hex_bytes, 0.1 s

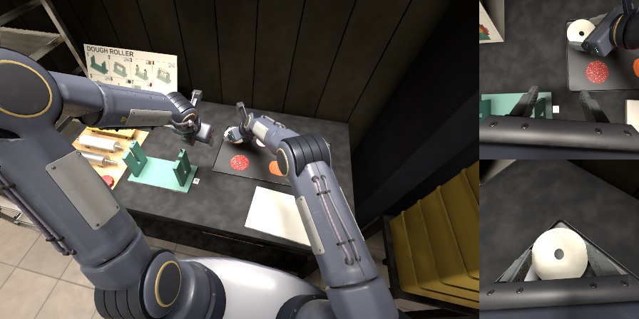R -15 716 660, -34 78 52, 84 0 55, 88. L -131 569 501, 7 91 40, 94 8 -34, 69. Base. Camera 748, 0 81 59, 100 0 0

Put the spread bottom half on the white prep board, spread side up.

8377FB78D800800800333800800800800800800601800800800
